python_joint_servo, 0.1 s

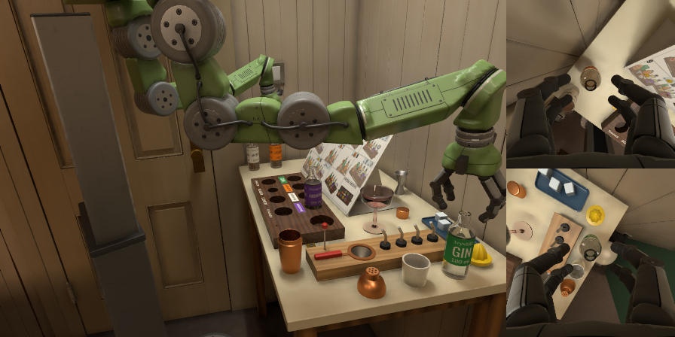R joints 38 8 67 29 48 -120 87, 522 -499 176, 18 2 -98, 12 -99 0, 60, tips 19 -38 146, 18 38 147, -18 38 146, -18 -37 147. L joints 14 7 68 31 139 118 -127, 606 327 185, 17 5 -98, 30 -96 0, 59, tips 18 38 147, 18 -38 147, -18 -38 147, -18 38 147. Torso joints 822. Base. Camera -155 -800 529, 46 81 -36, 85 -52 -7
right.servo_j([0.662, 0.144, 1.168, 0.513, 0.844, -2.095, 1.524])
right.gripper.move(0.060)
right.move_thumb(0.019, -0.038, 0.146)
right.move_index(0.018, 0.038, 0.147)
right.move_middle(-0.018, 0.038, 0.146)
right.move_ring(-0.018, -0.037, 0.147)
left.servo_j([0.237, 0.122, 1.192, 0.542, 2.430, 2.068, -2.209])
left.gripper.move(0.059)
left.move_thumb(0.018, 0.038, 0.147)
left.move_index(0.018, -0.038, 0.147)
left.move_middle(-0.018, -0.038, 0.147)
left.move_ring(-0.018, 0.038, 0.147)
torso.move(0.822)
base.move(0.000, 0.000, 0.000)

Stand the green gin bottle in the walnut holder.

right.servo_j([0.657, 0.140, 1.124, 0.525, 0.812, -2.040, 1.491])
right.move_thumb(0.019, -0.038, 0.147)
right.move_ring(-0.018, -0.038, 0.147)
left.servo_j([0.238, 0.122, 1.193, 0.542, 2.430, 2.069, -2.209])
left.gripper.move(0.060)
